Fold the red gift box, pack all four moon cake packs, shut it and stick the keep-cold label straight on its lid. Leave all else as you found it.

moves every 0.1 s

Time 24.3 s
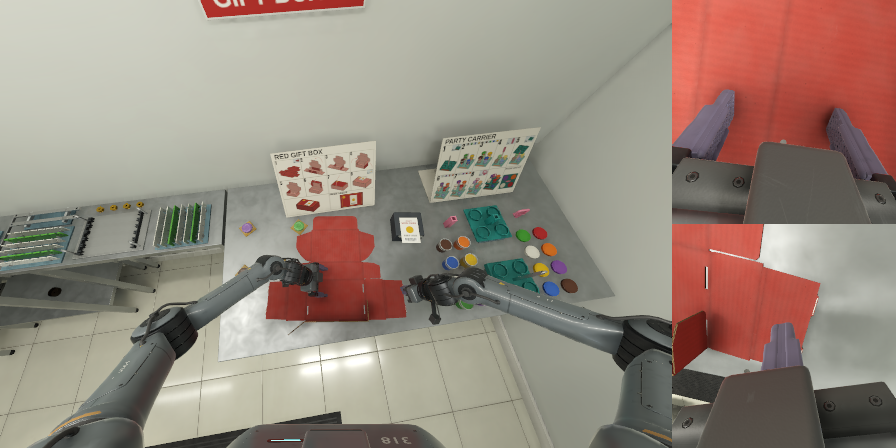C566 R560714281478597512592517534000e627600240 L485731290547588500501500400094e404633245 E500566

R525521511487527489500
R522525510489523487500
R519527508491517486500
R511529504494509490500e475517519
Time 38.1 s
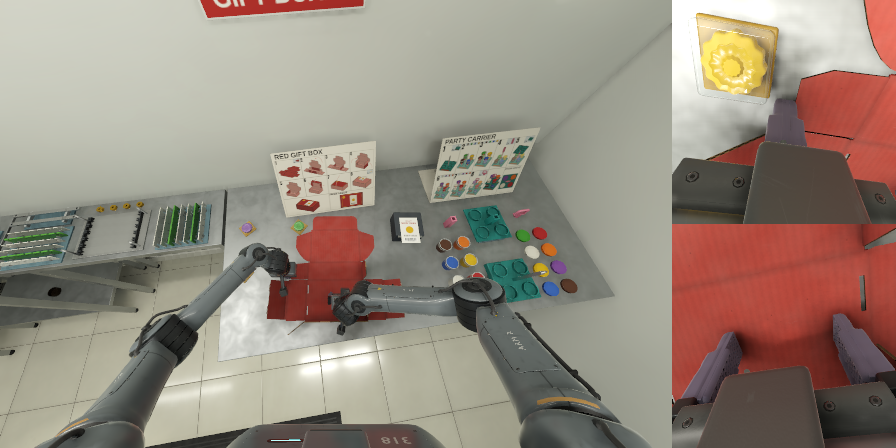C566 R504732278500595531600500501093e574627261 L446733298499600500600501501000e404635241 E500566

L506496499
L506492499e498498502
L507490499
L508488499
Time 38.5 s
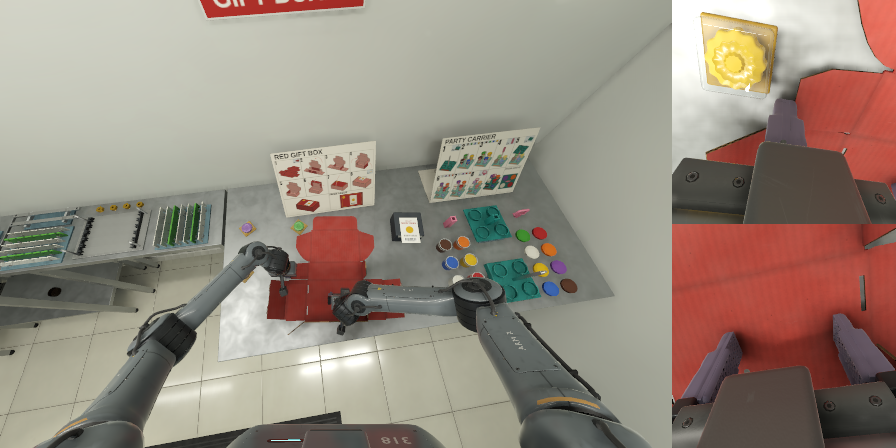C566 R504732278500595531600500501093e574627261 L447731298499600500600501501000e403634242 E500566

L509485499
L513483499
L517482499
L522482499
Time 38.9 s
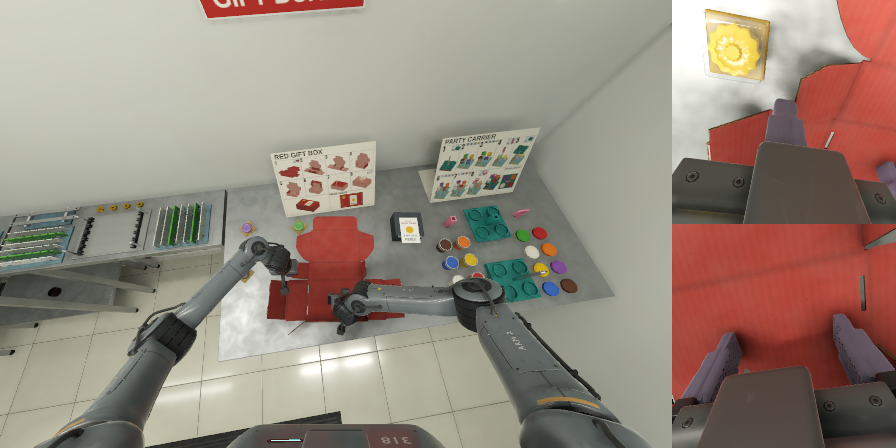C566 R504732278500595531600500501093e574627261 L450723298498600500600502501000e403634242 E500566

L527484499
L531488499
L532493499
L527497499
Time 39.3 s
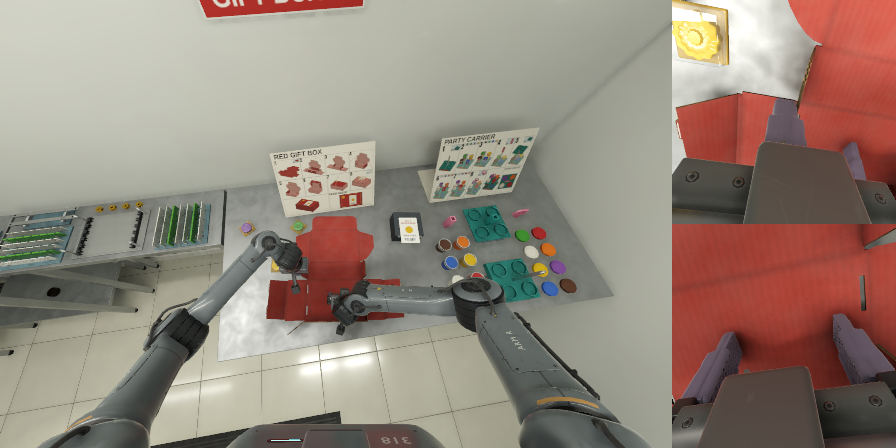C566 R504732278500595531600500501093e574627261 L460718298500600500600500501000e410636245 E500566

L527501499
L526507499
L523513500
L518518499
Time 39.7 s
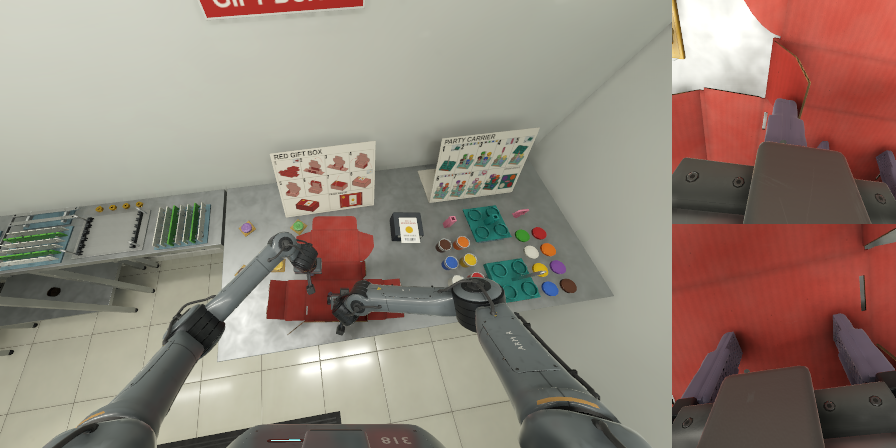C566 R504732278500595531600500501093e574627261 L472719298500600500600500501000e418637247 E500566

L513522499
L509522499
L505520500
L502514500
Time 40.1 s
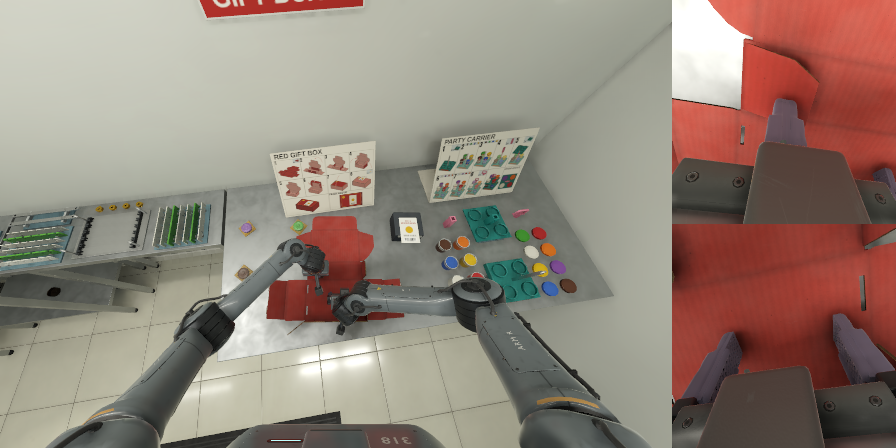C566 R504732278500595531600500501093e574627261 L478729298500600500600500501000e423637248 E500566

L500506499
hold
hold
L498492499
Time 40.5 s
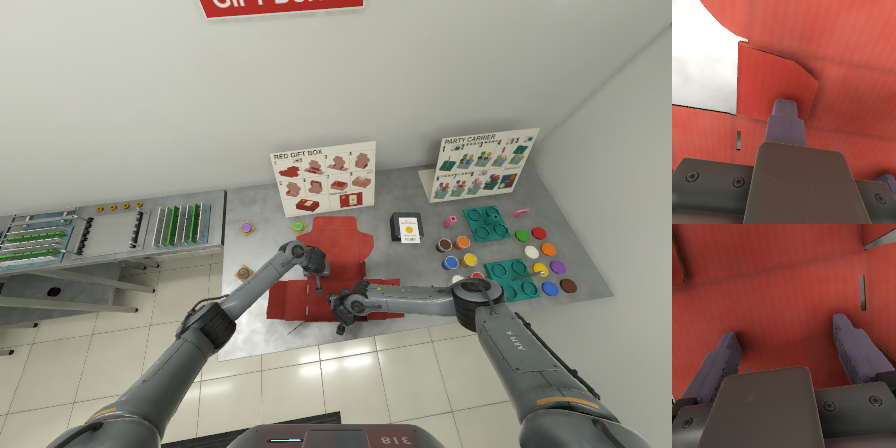C566 R504732278500595531600500501093e574627261 L478731298500600500600500501000e423637248 E500566

L497476498e494499501
L497465504504500495500
L498462513511499486500
L492466515511499484540
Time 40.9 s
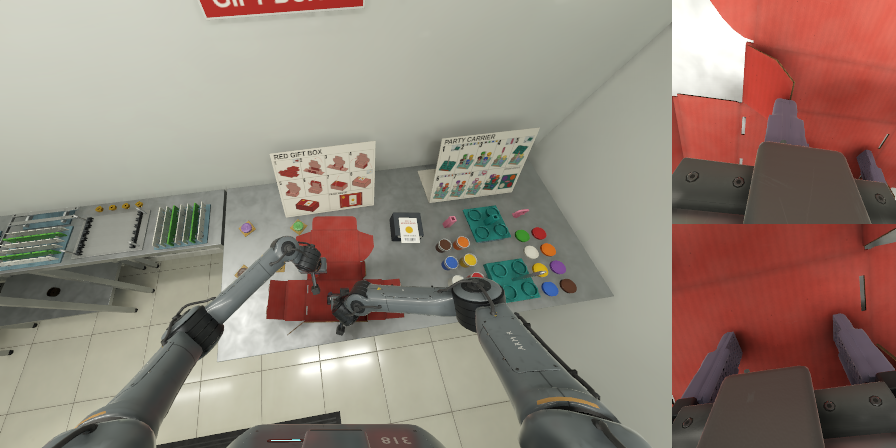C566 R504732278500595531600500501093e574627261 L478717301510599508599490501000e414637245 E500566

L484472513506500489500
L479487510500500495500
L475510503494501501500
L480527498490501507500
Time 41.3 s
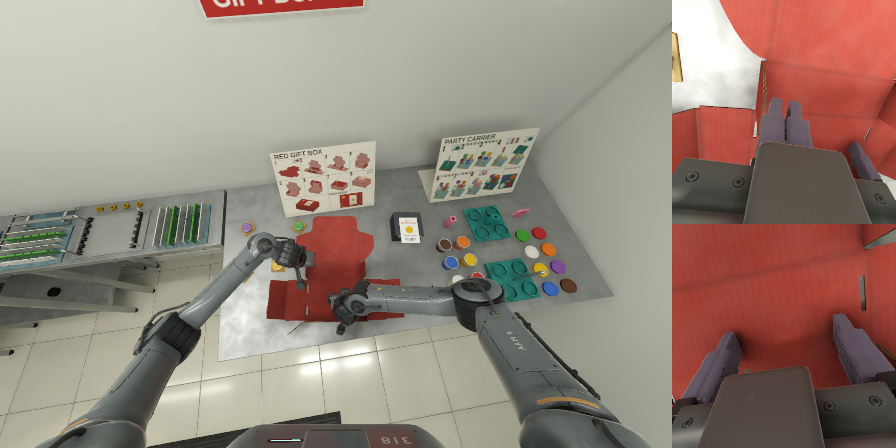C566 R504732278500595531600500501093e574627261 L469713305518598509598481501013e405635243 E500566

L490534495486501514500
L496537493485501516480
L506532493492501508500
R502500498 L508497498502500496500
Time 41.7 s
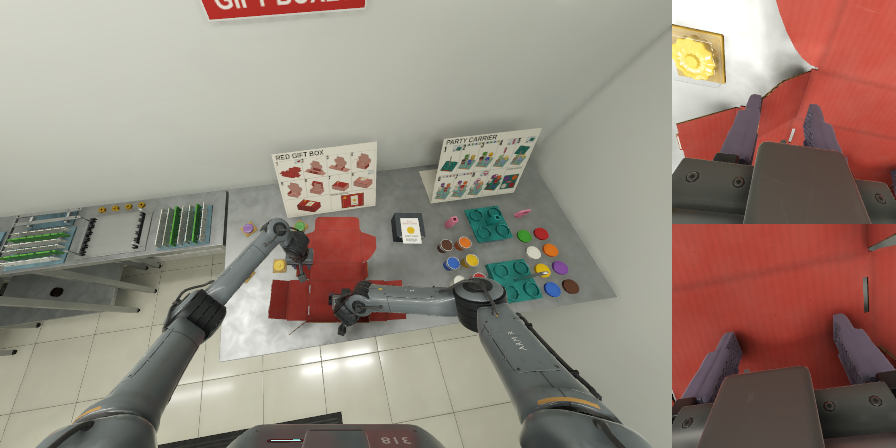C566 R504732278500595531600500501094e575627261 L462720305495600493600505502040e420632255 E500566

L509490494503500492503
hold
hold
hold
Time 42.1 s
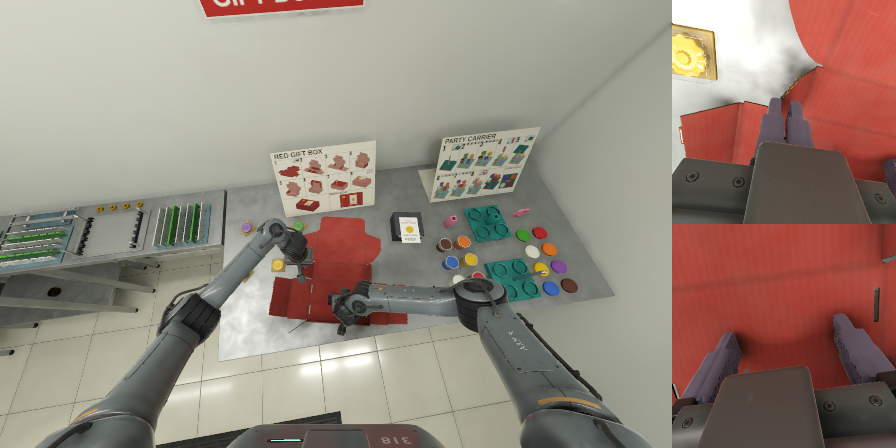C566 R504731278500595531600500501094e575627261 L464717304501600496600499502015e416633253 E500566

hold
hold
hold
hold
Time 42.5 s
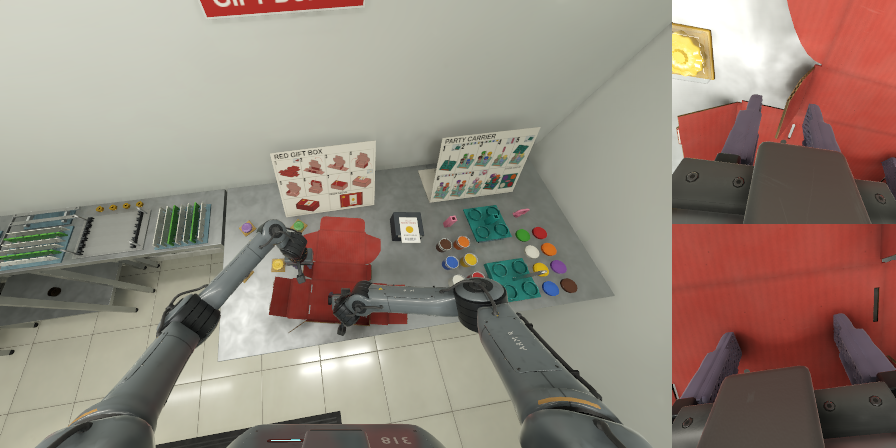C566 R504731278500595531600500501094e575627261 L464717304502600496600498502043e415633252 E500566

hold
R500507500 L506506499502505500497
R500512500 L512511498504509500500
L518508497503506500500
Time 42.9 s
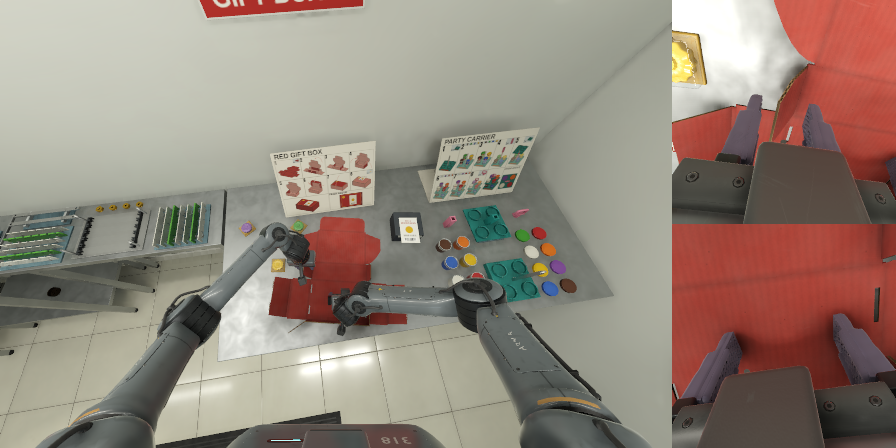C566 R504732278500595531600500501093e575627261 L467720304501600498600498495043e416633252 E500566

R501512500 L522501497
L525497498500500499500
L525497498500500498500
L524501498500500495500
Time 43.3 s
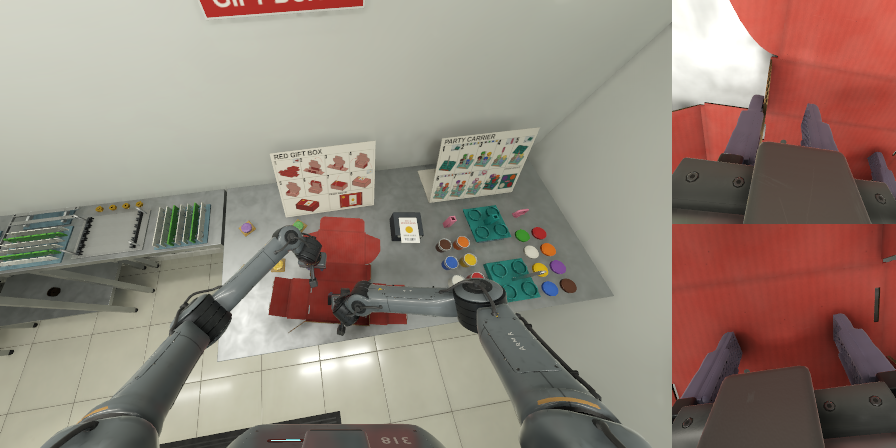C566 R504732278500595531600500501093e575627261 L476720303503600499600497494040e422634252 E500566

L524505497500500492500
L521509498500500492500
L519513498499500492500
L514515498499500492500
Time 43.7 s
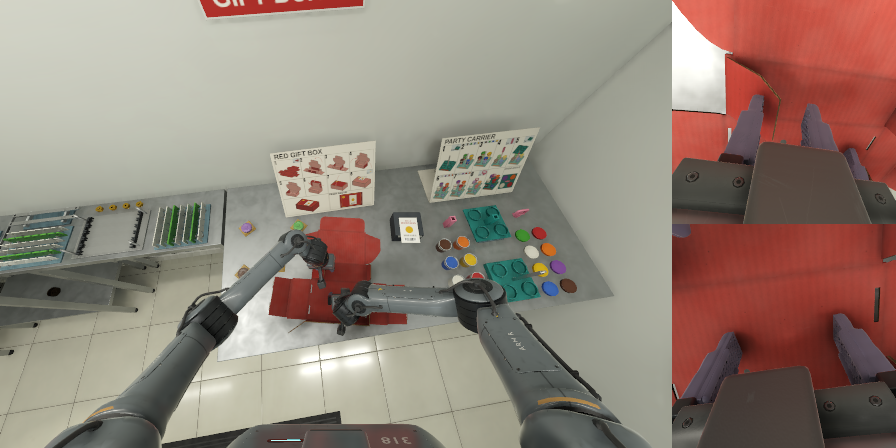C566 R504732278500595531600500501093e575627261 L487723303513599499599487494040e425635251 E500566

L510515499500500494500
L506514499500500497500
L503512499
L500507499
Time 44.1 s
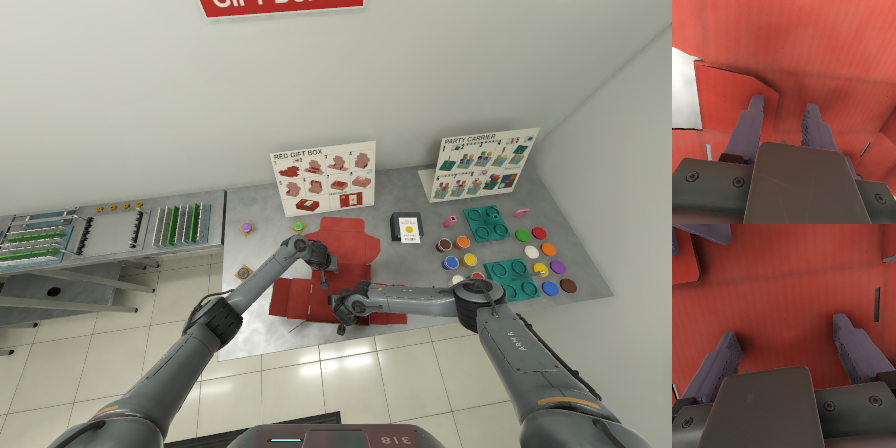C566 R504732278500595531600500501093e575627261 L491729302520598498598480494040e427636251 E500566

hold
hold
L499501499
L496493500500500501500
L491484500500500503500
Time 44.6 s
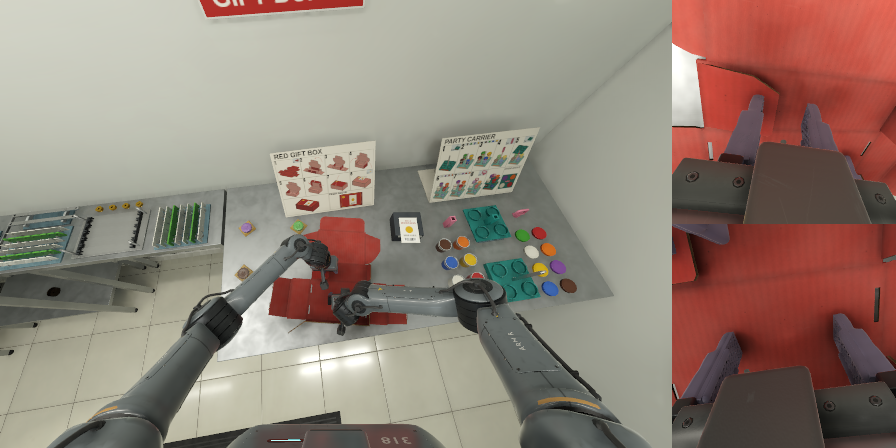C566 R504731278500595531600500501093e575627261 L490727302519598498598481494040e427636251 E500566

L485480501500500506500e490495502
L479481501501500508500
L474486502501500509500
L472493501499500509500
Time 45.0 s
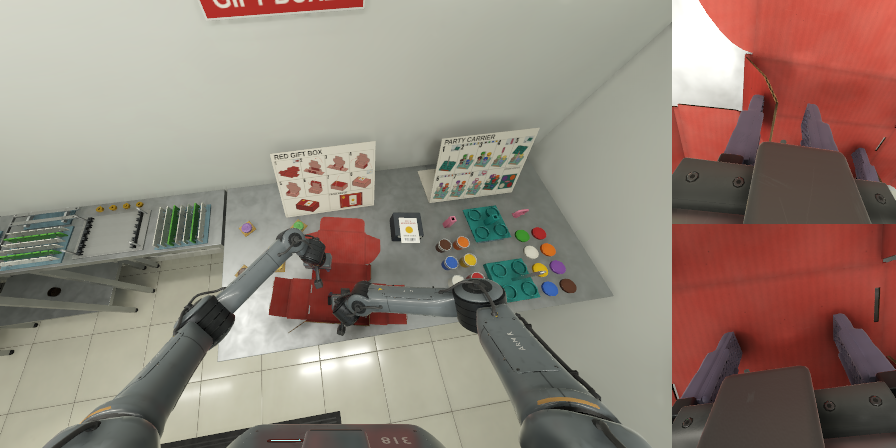C566 R504732278500595531600500501093e575627261 L481721303507600499600493493040e423635252 E500566

L472503501495500507500
L474512500492500504500
L483512499494501502500
L493508499
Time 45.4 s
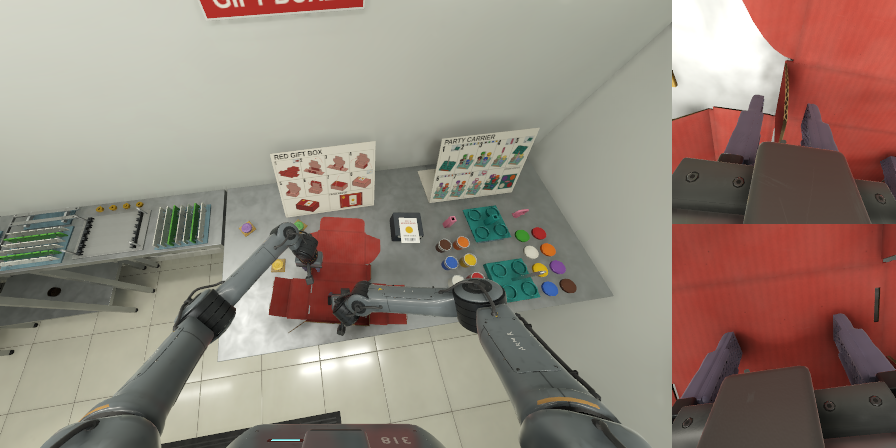C566 R504732277500595531600500501093e575627261 L472724303502600491600498493040e424633255 E500566

L499504500
hold
hold
L499500499499500500468
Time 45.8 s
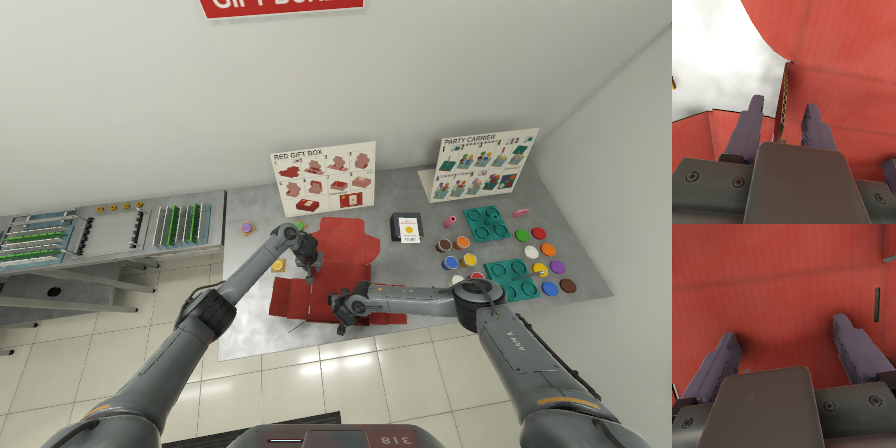C566 R504732278500595531600500501093e575627261 L472725303501600491600498493040e424633255 E500566

hold
hold
hold
hold
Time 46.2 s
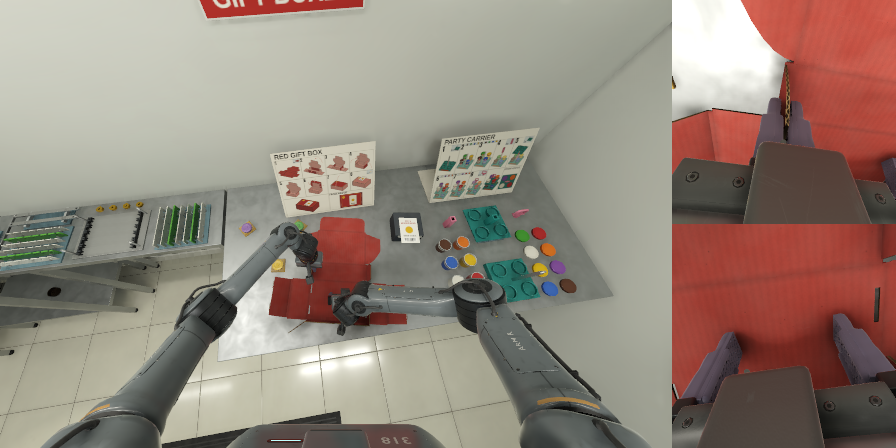C566 R504732278500595531600500501093e575627261 L472725303502600490600498493008e424633255 E500566

hold
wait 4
L499500498
hold
L499500498500500500500
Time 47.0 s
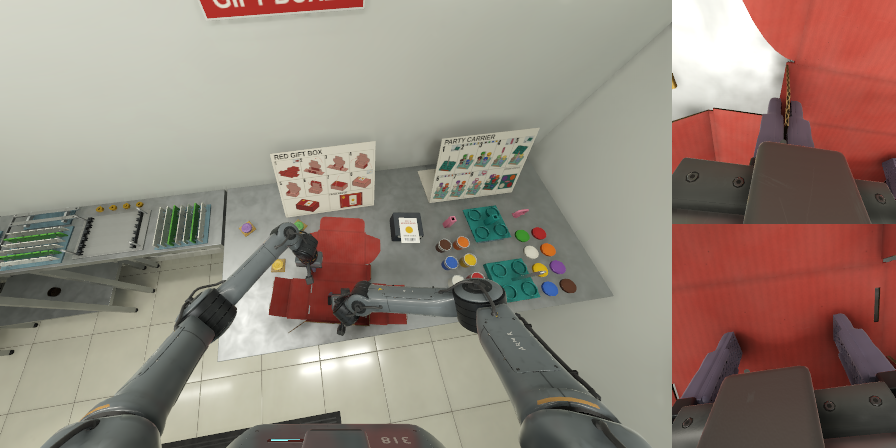C566 R504732277500595531600500501093e575627261 L472725303501600491600498493008e424633255 E500566

hold
hold
L499499497508500500500
L499496494516500499500
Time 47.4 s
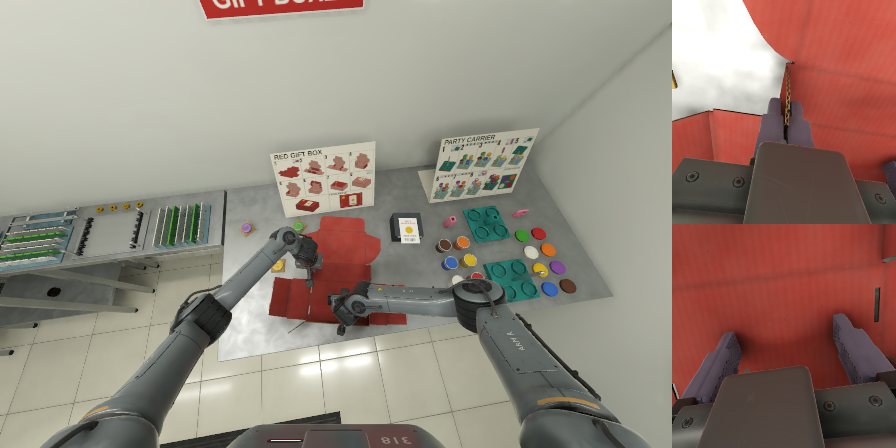C566 R504732278500595531600500501093e575627261 L472724303501600500600499494008e421634253 E500566

L498495491521500498500
L499495490523500498500e451498473
L500496488523501498500e455489486
L500497487522501498500e463484496
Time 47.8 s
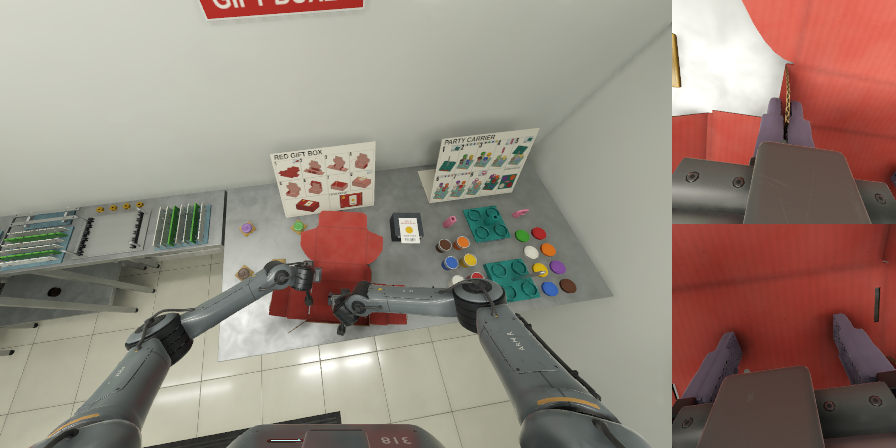C566 R504732277500595531600500501093e575627261 L472722300504594533600499493008e402634242 E500566

L499498485519500498497e473485503
L499499483517500498507
L498501482513501499500
L497502481506501500500
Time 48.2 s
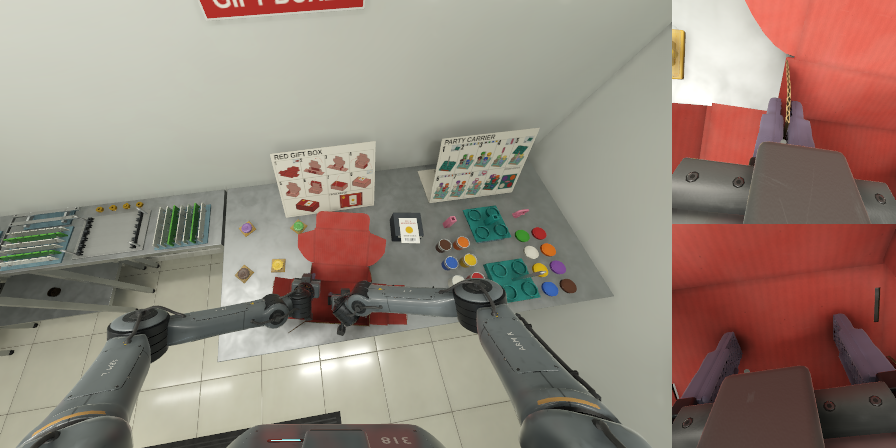C566 R504732277500595531600500501093e575627261 L472721295505585553600498493008e394628245 E500566

L497504481
L499506479
L498508480
L499509483
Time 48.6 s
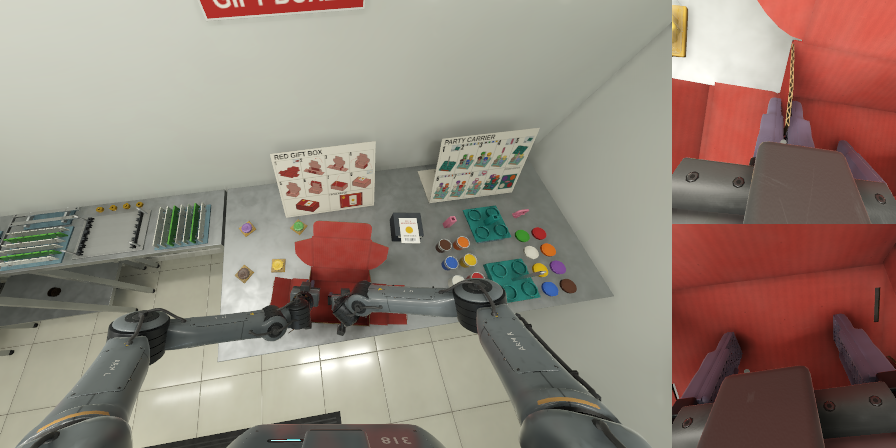C566 R504732277500595531600500501093e575627261 L471723287505584554600498493008e393628244 E500566

L499510485
L498511487
L498512489
L498513491
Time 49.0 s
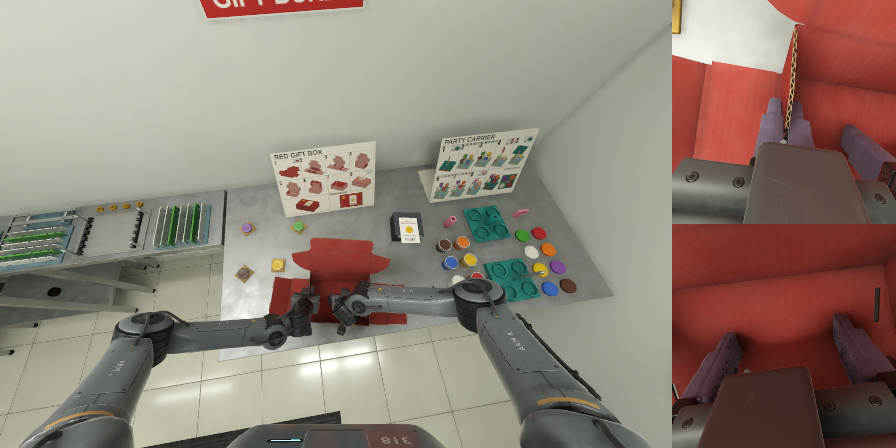C566 R504732278500595531600500501093e575627261 L471726282505584554600498492008e395629243 E500566

L498512493e505503501
L498512495
L498511498500500500500
L498510499
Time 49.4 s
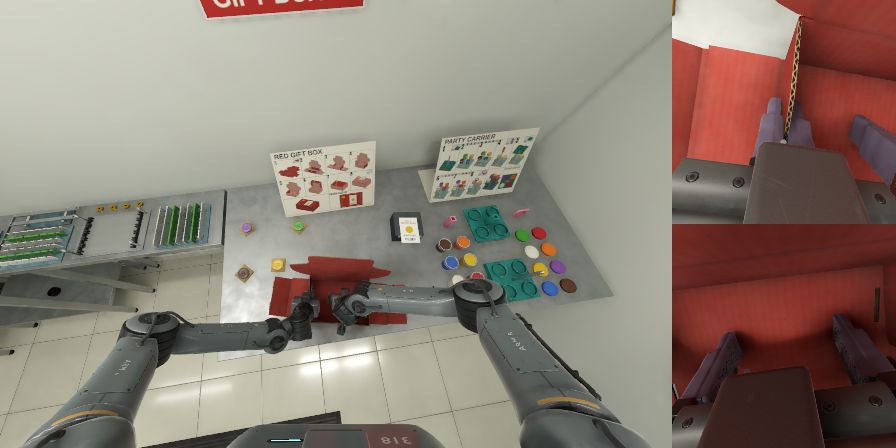C566 R504732278500595531600500501093e575627261 L471730280505584554600499493008e396630243 E500566

R501506500 L498510502
R501492500e502497502 L499510504
R505474497e513494501 L499509505
R515456493e528492497 L499510505
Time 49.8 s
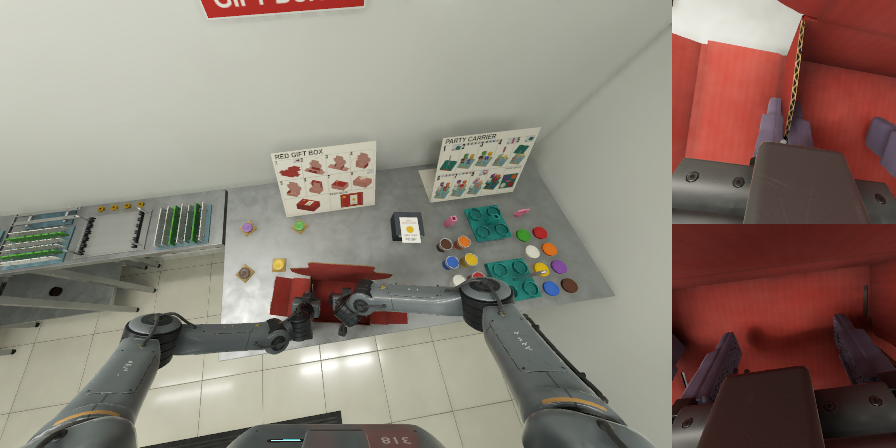C566 R506724276500595531600500501094e578626261 L471731280505584554600498493008e397631243 E500566

R528453489e539491492
R538459490500500501500e546485490
R547471494499501504460e555474491
R556486499499502507460e565460488
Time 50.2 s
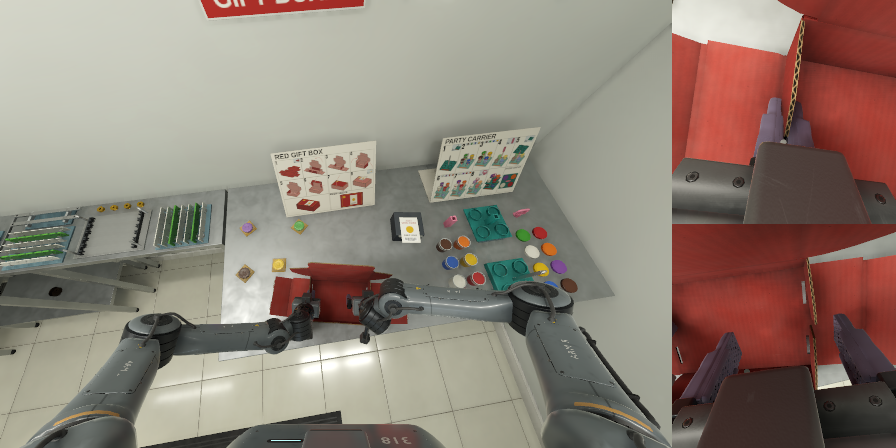C566 R523709273496595530600505500094e598618258 L471731279505584554600498493008e397631243 E500566

R561496501499502510460e567454479
R560500502499502512500e562456468
R559503503499502513460e552462461
R559508503499501513460e540468461
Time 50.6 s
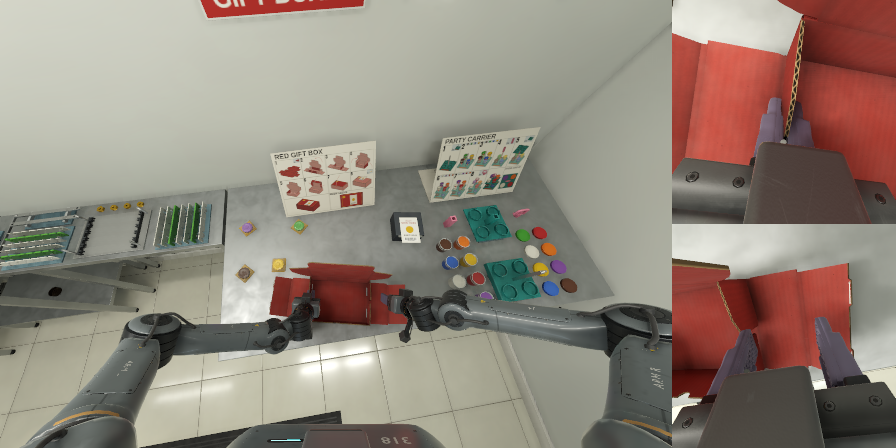C566 R549710273480594528598522496054e624600246 L471731280505584554600499493008e397631243 E500566

R558515504500501513460e528477466
R557521504500502512460e518485474
R545519503499502510460
R523509502
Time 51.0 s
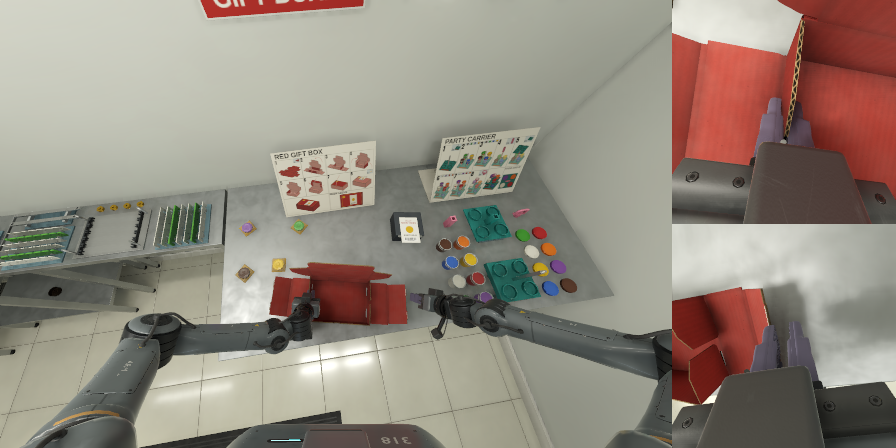C566 R570718274466590528593537494005e633593234 L471731280505584554600499493008e397631243 E500566

R506502501
R501500501
hold
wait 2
R501499502
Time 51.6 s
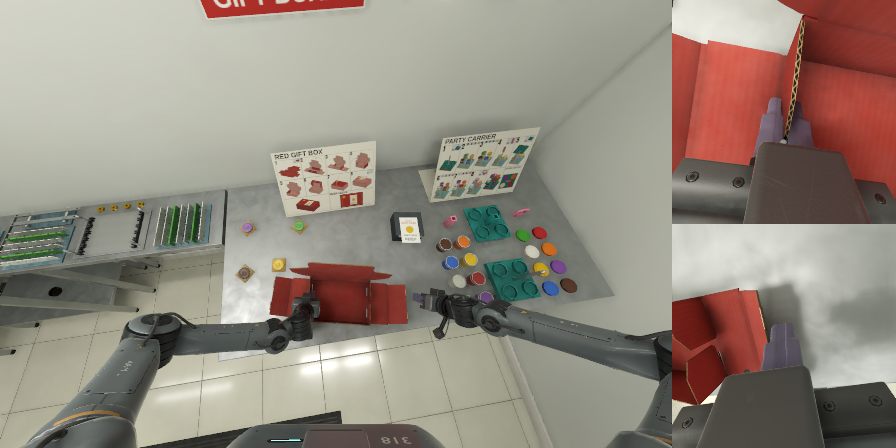C566 R570718275466590528593537494000e633593234 L471731280505584554600499493008e397631243 E500566

hold
hold
hold
R496510501
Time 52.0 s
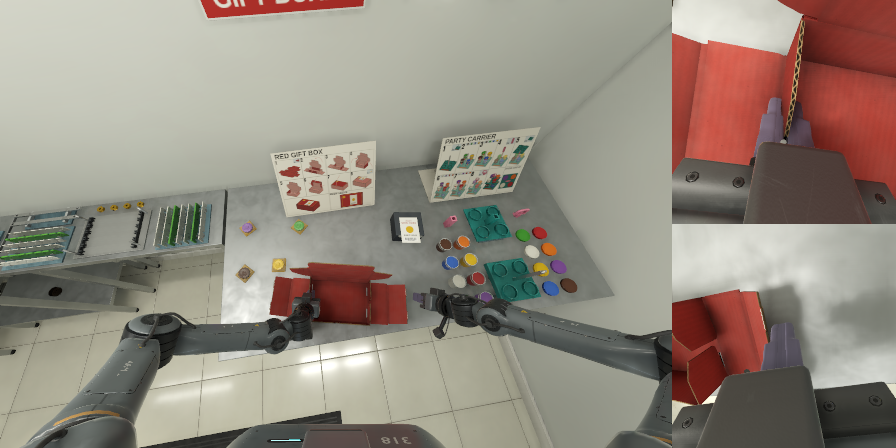C566 R570718275466590528593537494000e633593234 L471731280505584554600499493008e397631243 E500566

R491519501
R488522500
R491518501500500500540
R490506501500500501540
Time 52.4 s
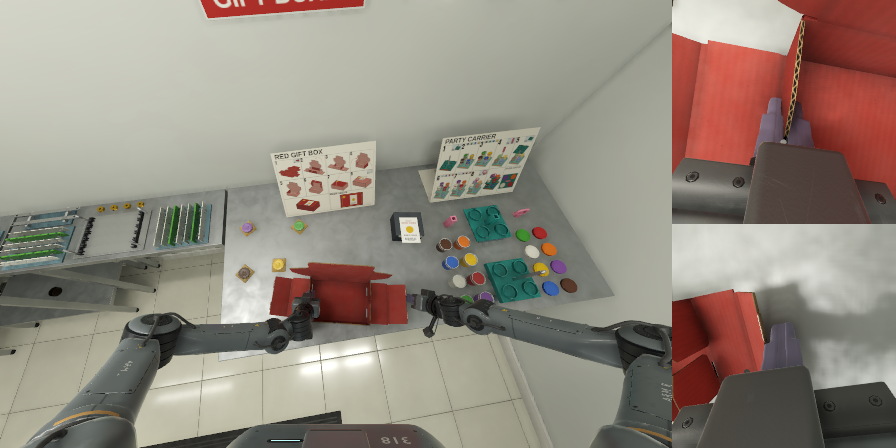C566 R565727275466590528593537494000e628600238 L471731280505584554600498493008e397631243 E500566

R490494502501500502540
R492493501501500504540
R494497501500500506540
R493503501500500509533
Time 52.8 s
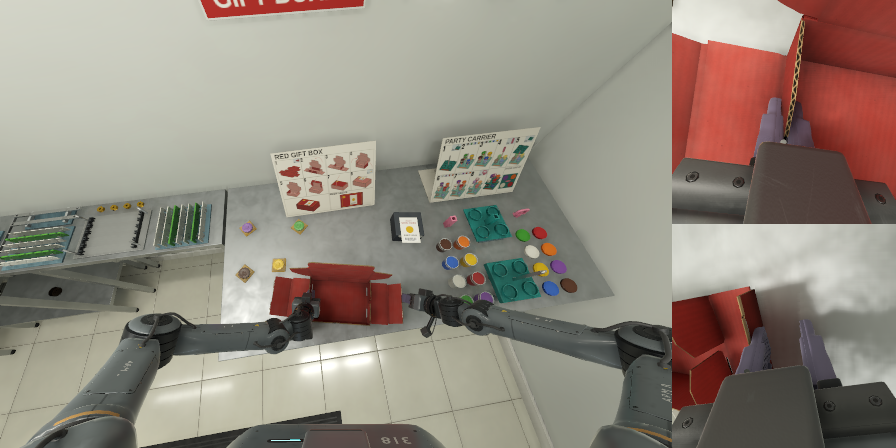C566 R561725275459587528589544494039e628601237 L471731280505584554600499493008e397631243 E500566

R489507501501500513500
R483507501502500515500
R479505502503501515500e490516501
R478502502503502513500
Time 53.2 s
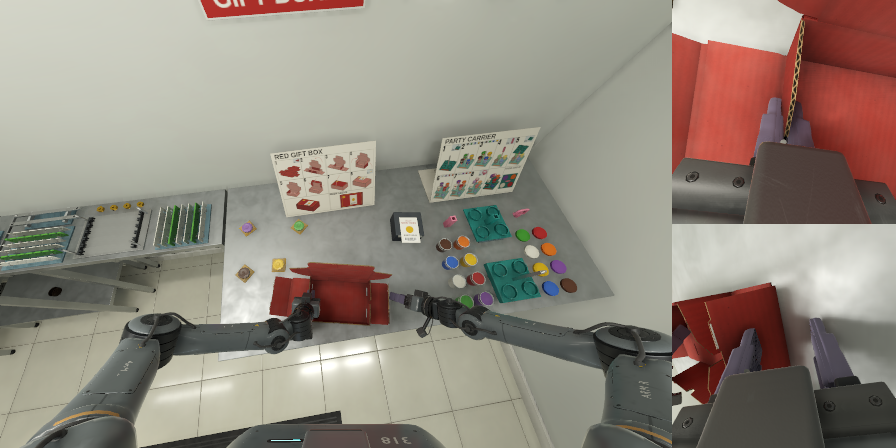C566 R553727276441575531578563495050e625607237 L471731280505584554600499493008e397631243 E500566

R478500502503502510500
R479499502503502506500
R475499502503502505510
R479493502504503504500
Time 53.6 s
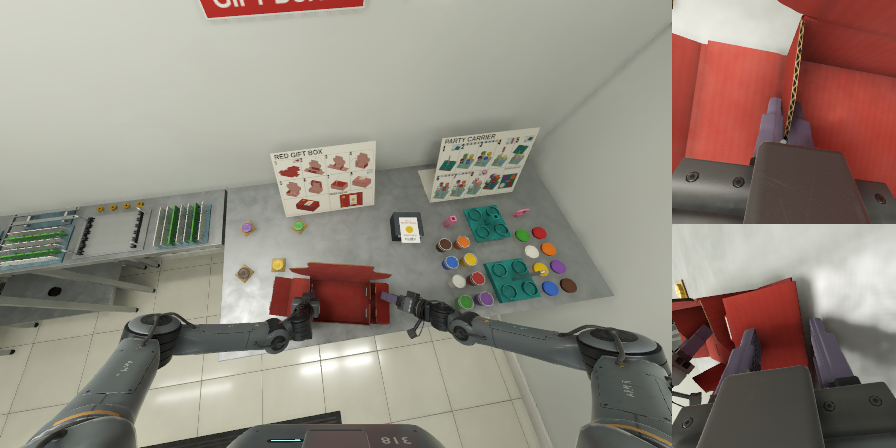C566 R544726276436567537571570495051e622612236 L471731280505584554600499493008e397631243 E500566

R485488502505505503500
R487482501506506503500
R483479501507506503500
R480480502507507502500e498505496
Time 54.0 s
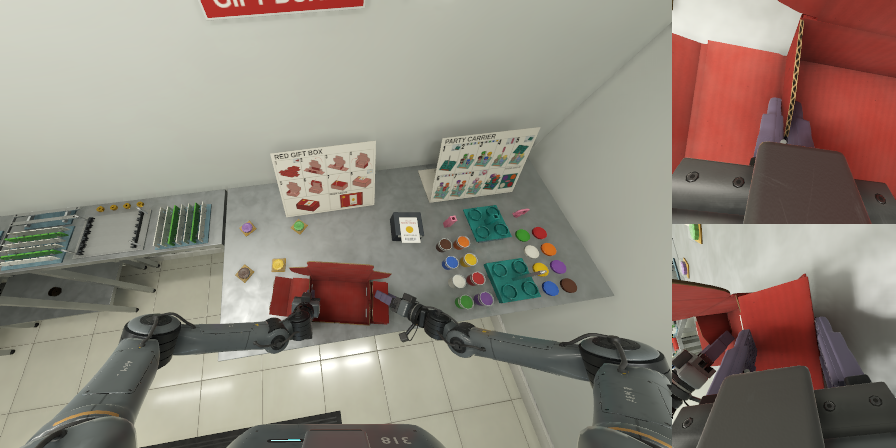C566 R538718277438561549569573496061e622613232 L471731280505584554600499493008e397631243 E500566

R478484502507508500500e493510498
R476490502507507497500
R476495502506506496483
R481499502504504496500
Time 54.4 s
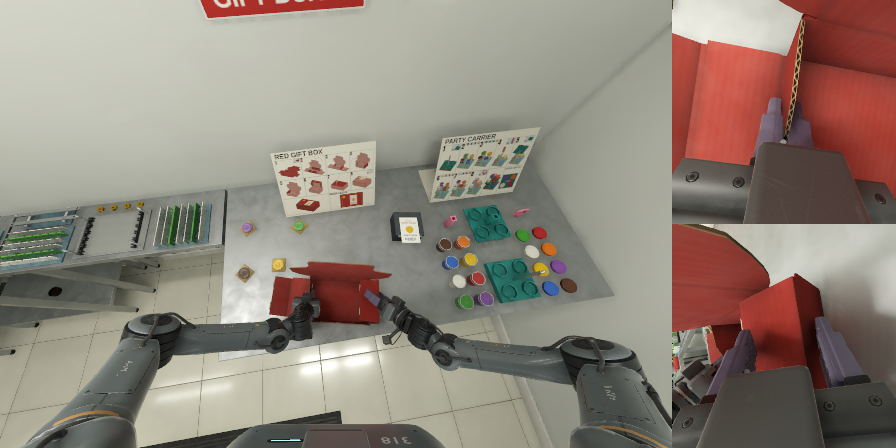C566 R528715278446559560571570496061e618618232 L471731280505584554600499493008e397631243 E500566

R487502501501502494500
R494506501499500487500
R497508501499500481500
R497509501498500477500e486508511
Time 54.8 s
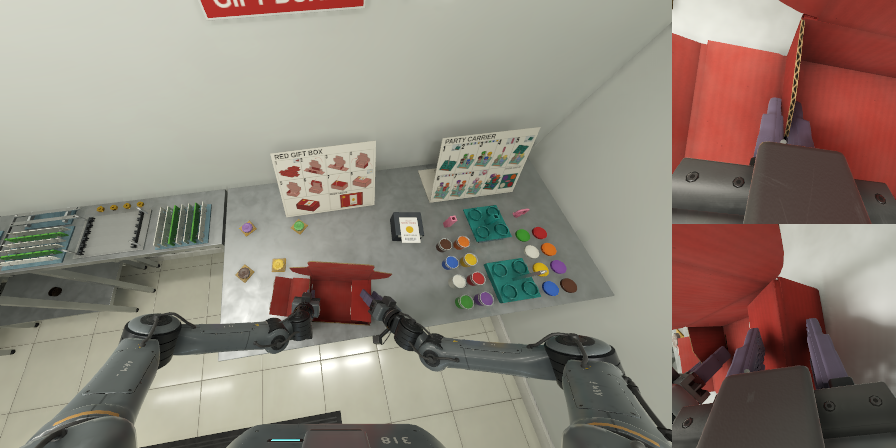C566 R525717278460569560584553495044e614622233 L471731280505584554600499493008e397631243 E500566

R498511501498500475500e480511514
R498512501498500473500e474516513
R499514500498500472500e469519512
R499514500498500474500e466518512
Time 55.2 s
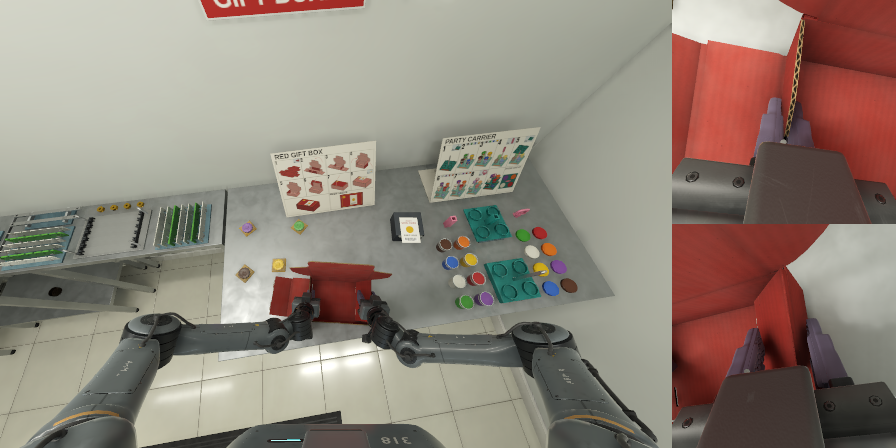C566 R524723278490581558598517494044e604628238 L471731280505584554600499493008e397631243 E500566

R500514500498500477460e467515512
R504510500499500486490
R508505500500500495460
R512504499500501498490
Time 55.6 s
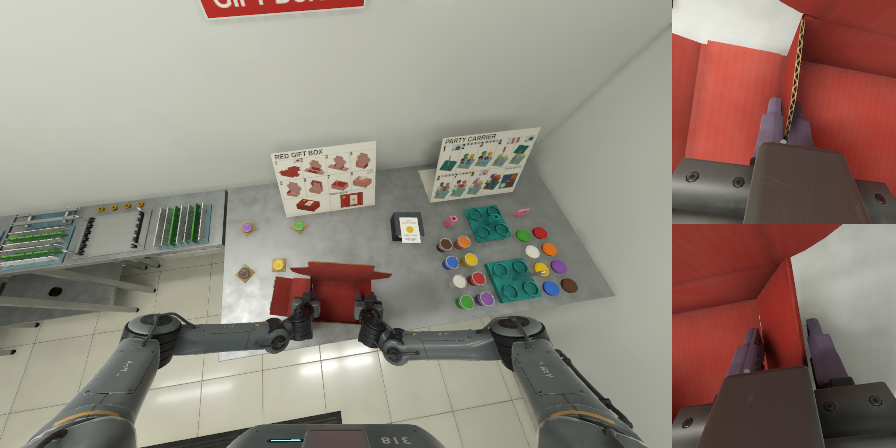C566 R524726278503582558600500494040e595632242 L471731280505584554600498493008e397631243 E500566

R513504499499501499460
R512503500499500499490
R509501500500500499465
R508501500
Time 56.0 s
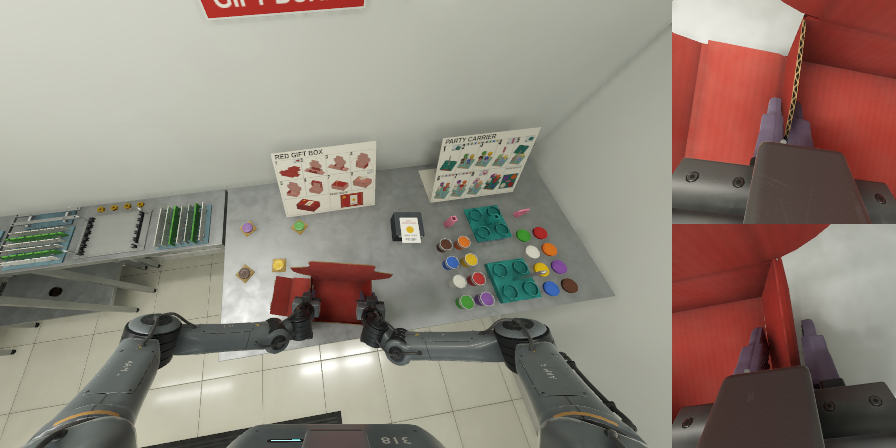C566 R526727278503582557600500494035e597632241 L471731280506584554600498493008e397631243 E500566

hold
hold
hold
hold
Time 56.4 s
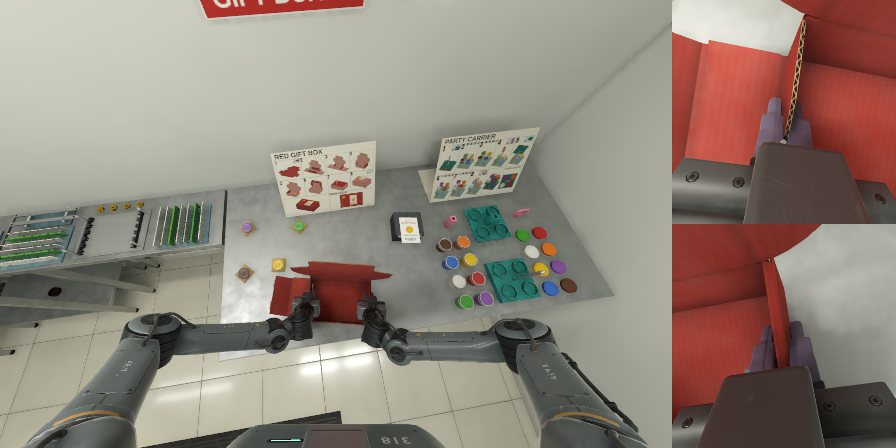C566 R527727277503582557600500493015e597631240 L471731280505584554600498493008e397631243 E500566

hold
hold
hold
hold
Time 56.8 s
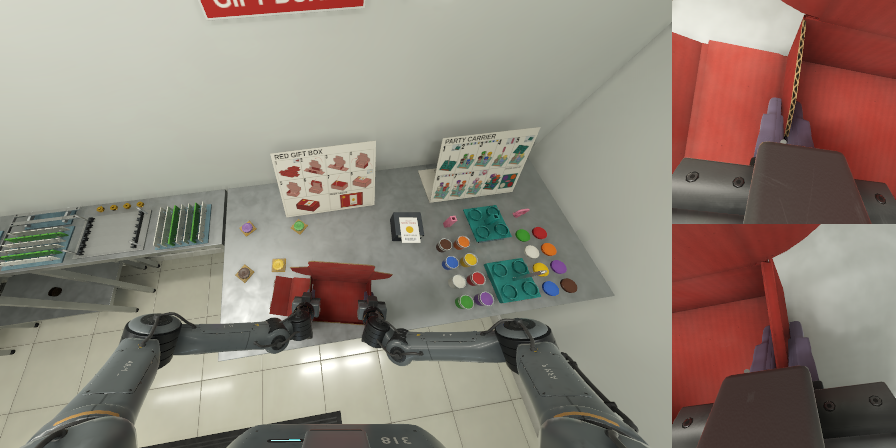C566 R528727277504582557600500493013e597631240 L471731280505584554600498493007e397631243 E500566

hold
hold
hold
hold
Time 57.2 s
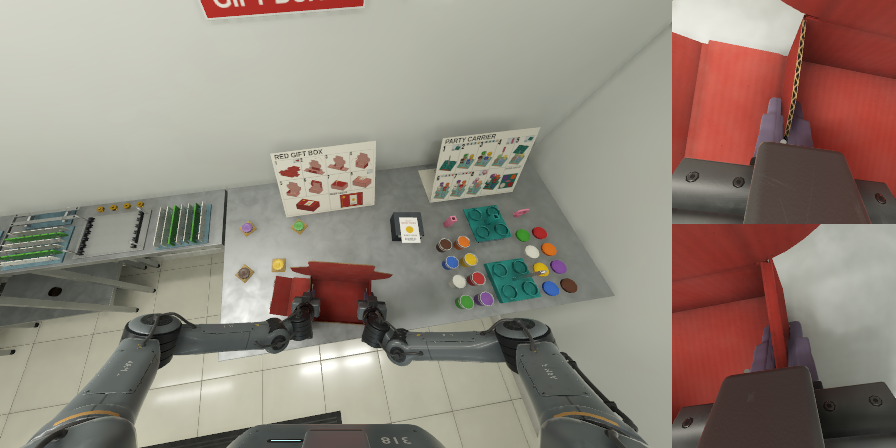C566 R528727277504582557600500493013e597631241 L471731280505584554600498493007e397631243 E500566

hold
hold
hold
R500502500502500500508
